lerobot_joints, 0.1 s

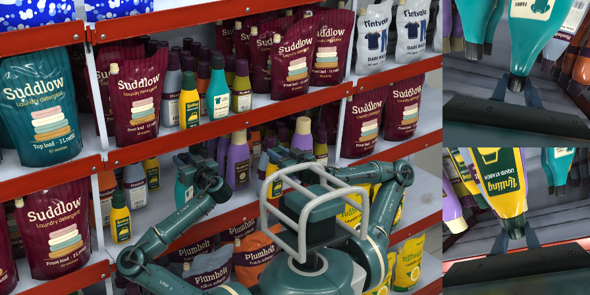R joints 134 60 -83 141 51 -87 81, 408 -196 1248, 100 0 0, 0 100 0, 31. L joints 94 22 -54 115 17 -97 58, 525 69 1252, 100 -4 0, 4 100 0, 33. Torso joints 285. Base. Camera -830 854 2121, 73 -50 -47, -56 -83 0
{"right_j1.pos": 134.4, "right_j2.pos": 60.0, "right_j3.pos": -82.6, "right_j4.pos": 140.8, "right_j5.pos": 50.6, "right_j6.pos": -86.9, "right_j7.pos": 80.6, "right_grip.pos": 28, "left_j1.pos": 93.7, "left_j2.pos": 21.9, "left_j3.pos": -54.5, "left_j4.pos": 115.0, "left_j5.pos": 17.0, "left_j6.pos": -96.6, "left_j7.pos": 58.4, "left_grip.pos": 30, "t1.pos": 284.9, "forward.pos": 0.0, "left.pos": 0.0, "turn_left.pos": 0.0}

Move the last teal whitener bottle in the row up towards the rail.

{"right_j1.pos": 134.5, "right_j2.pos": 60.0, "right_j3.pos": -82.5, "right_j4.pos": 140.7, "right_j5.pos": 50.7, "right_j6.pos": -86.9, "right_j7.pos": 80.4, "right_grip.pos": 0, "left_j1.pos": 92.7, "left_j2.pos": 20.9, "left_j3.pos": -53.4, "left_j4.pos": 114.3, "left_j5.pos": 21.3, "left_j6.pos": -88.4, "left_j7.pos": 57.3, "left_grip.pos": 0, "t1.pos": 284.1, "forward.pos": 0.1, "left.pos": -0.1, "turn_left.pos": 0.0}
